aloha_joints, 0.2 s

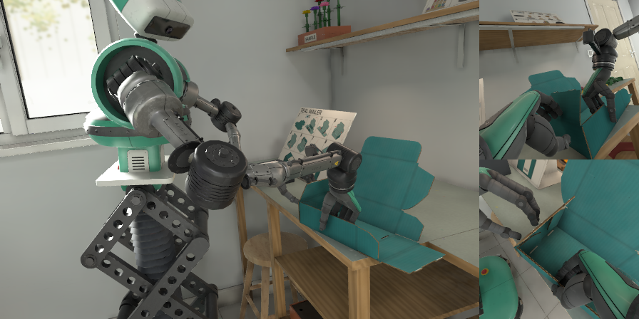R joints 41 45 -49 90 74 -71 0, 449 -175 24, -46 7 -88, 74 58 -35, 0, tips 16 38 122, 19 52 124, 3 52 125, -12 48 120, -28 51 109. L joints 62 34 -112 111 -45 -63 133, 433 -51 71, 53 -51 -68, -76 7 -64, 38, tips 15 -20 124, 20 -73 125, 4 -74 125, -12 -74 122, -28 -76 109. Torso joints 288. Base. Camera 179 -1002 422, 7 97 -23, 99 -10 -9
[1.083, 0.593, -1.954, 1.931, -0.781, -1.101, 2.313, 0.40, 0.015, -0.020, 0.124, 0.020, -0.073, 0.125, 0.004, -0.074, 0.125, -0.012, -0.074, 0.122, -0.028, -0.076, 0.109, 0.715, 0.792, -0.863, 1.564, 1.291, -1.240, 0.003, 0.00, 0.016, 0.038, 0.122, 0.019, 0.052, 0.124, 0.003, 0.052, 0.125, -0.012, 0.048, 0.120, -0.028, 0.051, 0.109, 0.288, 0.000, 0.000, 0.000]

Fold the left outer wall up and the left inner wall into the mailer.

[1.215, 0.614, -2.002, 1.919, -0.745, -0.881, 2.269, 0.43, 0.015, -0.020, 0.124, 0.021, -0.079, 0.126, 0.004, -0.074, 0.125, -0.012, -0.075, 0.122, -0.028, -0.077, 0.109, 0.718, 0.777, -0.873, 1.544, 1.292, -1.250, -0.005, 0.00, 0.017, 0.070, 0.106, 0.020, 0.034, 0.115, 0.005, 0.044, 0.121, -0.012, 0.046, 0.119, -0.027, 0.051, 0.109, 0.287, 0.000, 0.000, -0.001]
